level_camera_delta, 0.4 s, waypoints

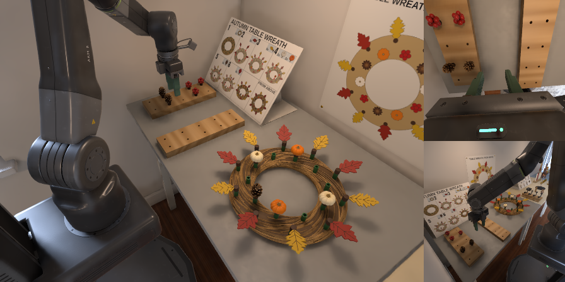R -154 482 811, 0 100 -1, 52 -1 -86, 46. Base. Camera 618, -2 67 74, 100 3 0

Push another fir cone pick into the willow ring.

R461529563501501500500 B500500500
